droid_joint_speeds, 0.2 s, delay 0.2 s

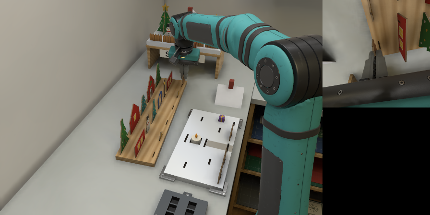R joints 22 8 99 -6 65 36, 703 -277 889, 10 -14 -99, 83 57 0, 2. Camera -29 444 1497, 62 -51 -60, -64 -77 -1

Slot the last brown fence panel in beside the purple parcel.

[0.11, -0.38, 0.38, 0.01, -0.02, -0.03, 1.00]
